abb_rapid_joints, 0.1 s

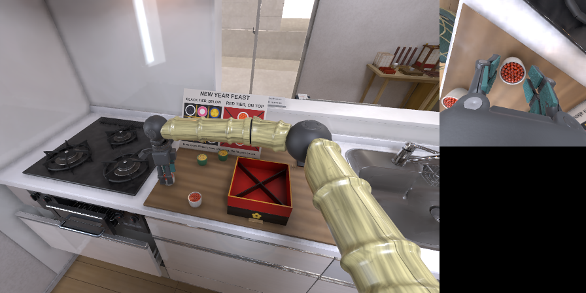R joints 90 -1 84 82 91 84 -16, 677 299 57, 0 0 -100, 99 16 0, 58. Torso joints 641. Base. Camera 136 11 652, 78 10 -61, 13 -99 0
MoveAbsJ [90.3,-1.5,83.9,82.4,91.1,84.1,-15.7], vmax, fine, tool0;
g_MoveTo 58.2;
Set_torso [640.7];
Set_base [0.0,0.0,0.0];

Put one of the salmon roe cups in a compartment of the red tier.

MoveAbsJ [90.3,-1.5,83.9,82.3,91.1,84.1,-15.7], vmax, fine, tool0;
g_MoveTo 47.2;
